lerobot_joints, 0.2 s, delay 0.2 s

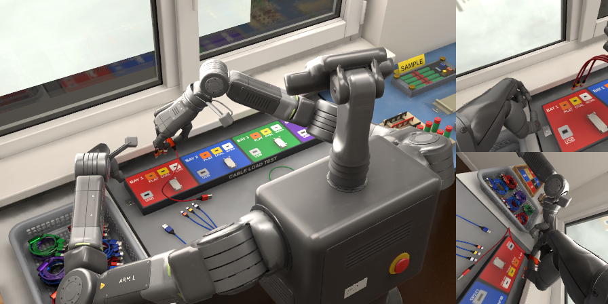R joints 71 7 -55 80 65 -75 -37, 549 84 183, 30 -1 -96, 1 100 -1, 2, tips 18 34 106, 18 58 108, 6 45 63, -10 43 56, -22 42 51. L joints 46 41 -36 91 52 -54 34, 612 210 105, 12 -41 -90, -99 1 -13, 13, tips 17 -27 106, 17 -67 108, 6 -43 75, -10 -40 66, -22 -39 60. Torso joints 244. Base. Camera -482 551 1160, 64 -39 -67, -52 -85 0
{"right_j1.pos": 71.4, "right_j2.pos": 7.3, "right_j3.pos": -54.6, "right_j4.pos": 79.6, "right_j5.pos": 64.9, "right_j6.pos": -74.7, "right_j7.pos": -36.7, "right_grip.pos": 2, "right_thumb_x.pos": 17.7, "right_thumb_y.pos": 33.9, "right_thumb_z.pos": 106.3, "right_index_x.pos": 18.5, "right_index_y.pos": 57.9, "right_index_z.pos": 108.1, "right_middle_x.pos": 6.3, "right_middle_y.pos": 44.5, "right_middle_z.pos": 63.0, "right_ring_x.pos": -9.8, "right_ring_y.pos": 43.4, "right_ring_z.pos": 55.7, "right_little_x.pos": -22.0, "right_little_y.pos": 42.1, "right_little_z.pos": 51.1, "left_j1.pos": 46.2, "left_j2.pos": 40.9, "left_j3.pos": -36.4, "left_j4.pos": 90.6, "left_j5.pos": 52.3, "left_j6.pos": -54.2, "left_j7.pos": 34.3, "left_grip.pos": 13, "left_thumb_x.pos": 17.1, "left_thumb_y.pos": -27.5, "left_thumb_z.pos": 106.2, "left_index_x.pos": 17.2, "left_index_y.pos": -66.6, "left_index_z.pos": 108.1, "left_middle_x.pos": 6.3, "left_middle_y.pos": -43.4, "left_middle_z.pos": 74.6, "left_ring_x.pos": -9.9, "left_ring_y.pos": -39.9, "left_ring_z.pos": 65.7, "left_little_x.pos": -21.7, "left_little_y.pos": -38.9, "left_little_z.pos": 59.9, "t1.pos": 243.8, "forward.pos": 0.0, "left.pos": 0.0, "turn_left.pos": 0.0}

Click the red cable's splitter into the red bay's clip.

{"right_j1.pos": 80.1, "right_j2.pos": -3.7, "right_j3.pos": -50.4, "right_j4.pos": 44.2, "right_j5.pos": 81.3, "right_j6.pos": -85.2, "right_j7.pos": -47.6, "right_grip.pos": 0, "right_thumb_x.pos": 18.2, "right_thumb_y.pos": 41.5, "right_thumb_z.pos": 102.4, "right_index_x.pos": 20.4, "right_index_y.pos": 49.9, "right_index_z.pos": 103.1, "right_middle_x.pos": 6.3, "right_middle_y.pos": 44.5, "right_middle_z.pos": 63.4, "right_ring_x.pos": -9.9, "right_ring_y.pos": 42.9, "right_ring_z.pos": 55.9, "right_little_x.pos": -21.4, "right_little_y.pos": 41.4, "right_little_z.pos": 51.4, "left_j1.pos": 46.2, "left_j2.pos": 40.9, "left_j3.pos": -36.3, "left_j4.pos": 90.7, "left_j5.pos": 52.2, "left_j6.pos": -54.2, "left_j7.pos": 34.3, "left_grip.pos": 13, "left_thumb_x.pos": 17.1, "left_thumb_y.pos": -27.7, "left_thumb_z.pos": 106.5, "left_index_x.pos": 16.9, "left_index_y.pos": -66.2, "left_index_z.pos": 108.3, "left_middle_x.pos": 6.0, "left_middle_y.pos": -43.7, "left_middle_z.pos": 74.4, "left_ring_x.pos": -10.0, "left_ring_y.pos": -40.0, "left_ring_z.pos": 65.6, "left_little_x.pos": -21.4, "left_little_y.pos": -38.9, "left_little_z.pos": 60.0, "t1.pos": 243.9, "forward.pos": -0.1, "left.pos": 0.0, "turn_left.pos": 0.0}
